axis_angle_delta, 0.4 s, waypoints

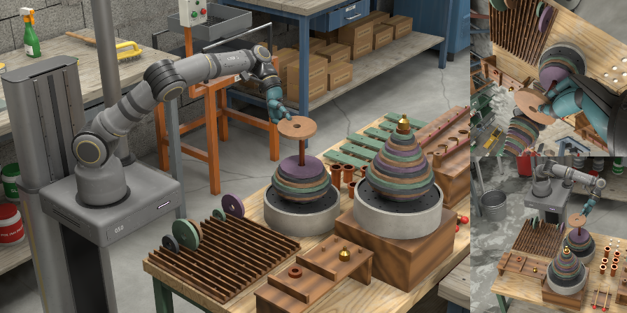R 413 369 282, 95 -32 -3, -3 1 -100, 5, tips 13 30 105, 17 48 107, 4 48 104. Base. Camera 1501 -949 1089, -62 63 -47, 73 68 -4

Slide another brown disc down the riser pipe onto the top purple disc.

position: 0.4 1.3 -1.2; rotation: -0.24 -0.74 0.63 11.1; gripper: 0.0; thumb: 0.2 2.3 -1.0; index: 0.0 -1.9 -0.8; middle: 0.0 -0.6 -0.2
base: 0.0 0.0 0.0
